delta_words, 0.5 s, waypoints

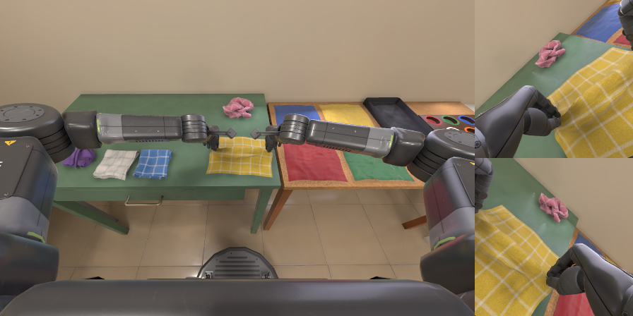R 126 507 435, -2 100 0, -9 0 100, 0, tips 15 38 125, 20 51 126, 4 51 126, -13 47 122, -28 48 109. L -90 509 440, 2 100 0, -11 0 -99, 0, tips 15 -41 125, 20 -53 126, 4 -43 122, -13 -47 122, -28 -49 109. Base. Head 0 52. Camera 1418, 0 80 60, 100 0 0

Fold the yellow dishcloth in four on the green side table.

R up 66 near 6 tipnear 1 ccw 1 tipleft 3t505533484i500481492m501490495r500500500l500500500 L left 4 up 66 near 7 tipnear 1 cw 1 tipright 3t505468484i500520491m501503498r500500500l500500500 B500500500
